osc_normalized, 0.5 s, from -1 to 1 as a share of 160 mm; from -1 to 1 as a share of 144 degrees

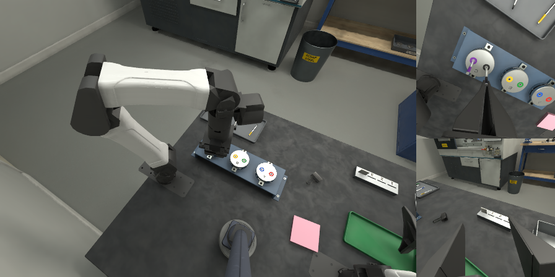R 283 -368 128, 80 53 -27, 58 -80 14, 75. L 214 177 123, 1 2 -100, 29 -96 -1, 4. Camera -99 36 633, 48 28 -83, 51 -86 0

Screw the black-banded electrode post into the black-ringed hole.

[0.000, 0.000, 0.000, 0.000, 0.000, 0.000, -1.00, 0.000, 0.001, 0.011, -0.002, -0.001, 0.002, 0.50]
